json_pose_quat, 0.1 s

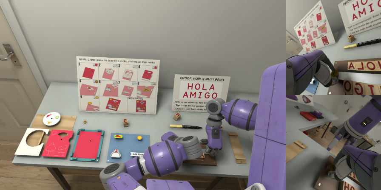R 433 -79 41, 0 1 -100, -100 -2 0, 9, tips 15 30 124, 15 66 125, 7 44 72, -10 40 64. L 432 113 40, 1 0 -100, -83 -56 0, 10, tips 13 -28 124, 16 -62 124, 7 -44 70, -10 -40 62. Base. Camera -17 260 894, 67 -1 -74, 4 -100 5
{"right": {"position": [0.433, -0.079, 0.041], "rotation": [0.001, -0.713, 0.701, 0.004], "gripper": 0.009, "thumb": [0.015, 0.030, 0.124], "index": [0.015, 0.066, 0.125], "middle": [0.007, 0.044, 0.072], "ring": [-0.010, 0.040, 0.064]}, "left": {"position": [0.432, 0.113, 0.040], "rotation": [0.001, 0.883, -0.468, 0.004], "gripper": 0.010, "thumb": [0.013, -0.028, 0.124], "index": [0.016, -0.062, 0.124], "middle": [0.007, -0.044, 0.070], "ring": [-0.010, -0.040, 0.062]}, "base": [0.000, 0.000, 0.000]}

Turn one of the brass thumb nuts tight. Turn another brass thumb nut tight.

{"right": {"position": [0.434, -0.080, 0.041], "rotation": [0.002, -0.705, 0.709, 0.000], "gripper": 0.000, "thumb": [0.016, 0.044, 0.121], "index": [0.017, 0.051, 0.121], "middle": [0.007, 0.044, 0.069], "ring": [-0.010, 0.040, 0.061]}, "left": {"position": [0.433, 0.113, 0.041], "rotation": [0.000, 0.878, -0.479, 0.000], "gripper": 0.000, "thumb": [0.017, -0.048, 0.118], "index": [0.018, -0.049, 0.119], "middle": [0.007, -0.044, 0.067], "ring": [-0.010, -0.040, 0.059]}}
